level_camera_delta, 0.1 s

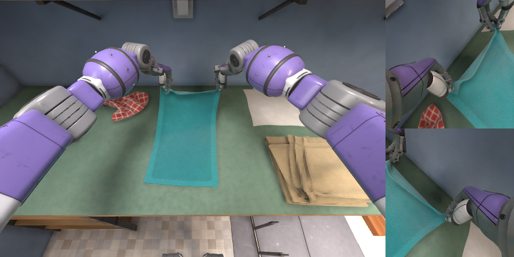R 120 428 564, 0 100 0, -21 0 98, 0, tips 14 41 124, 20 55 126, 4 55 125, -13 49 122. L -119 433 567, 0 100 0, -42 0 -91, 0, tips 16 -45 121, 21 -58 126, 5 -58 125, -12 -51 121. Base. Head 0 52. Camera 580, 0 79 61, 100 0 0

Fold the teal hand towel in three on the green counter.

R498500487501500500500t503516494i500489496m501496498r500500500 L498500489501500499500t504470482i499527487m500513494r500500500 E501499
